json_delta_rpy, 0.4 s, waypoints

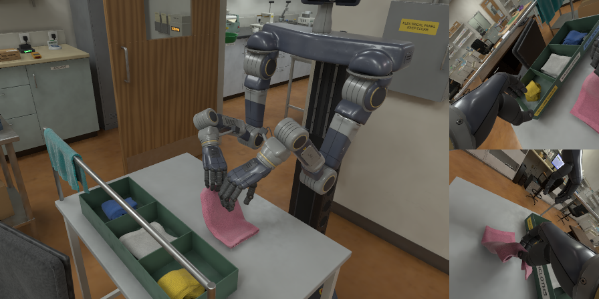R 412 -67 153, 5 11 -99, 44 89 12, 5, tips 14 39 124, 22 60 125, 4 57 126, -13 53 121, -27 55 109. L 518 116 244, 8 -4 -100, -90 42 -9, 43, tips 15 -18 124, 21 -76 125, 4 -76 125, -12 -76 122, -27 -78 109. Base. Camera 1069 623 794, -62 -63 -46, -73 68 4

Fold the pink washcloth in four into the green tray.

{"right": {"position": {"x": 13.0, "y": 2.4, "z": 37.5}, "rotation": {"roll": 0.0, "pitch": 0.1, "yaw": -14.4}, "grip": 0.00, "thumb": {"thumb_x": 3.3, "thumb_y": 21.5, "thumb_z": -8.6}, "index": {"index_x": -1.1, "index_y": -10.7, "index_z": -3.8}, "middle": {"middle_x": 0.2, "middle_y": -6.9, "middle_z": -2.7}, "ring": {"ring_x": 0.1, "ring_y": -0.7, "ring_z": -0.2}, "little": {"little_x": -0.1, "little_y": 0.3, "little_z": 0.0}}, "left": {"position": {"x": -0.1, "y": 0.0, "z": 0.1}, "thumb": {"thumb_x": 0.1, "thumb_y": 0.2, "thumb_z": 0.0}, "index": {"index_x": 0.0, "index_y": -0.1, "index_z": 0.0}, "little": {"little_x": -0.1, "little_y": -0.1, "little_z": 0.0}}, "base": {"forward": -0.1, "left": 0.0, "turn_left": 0.0}}
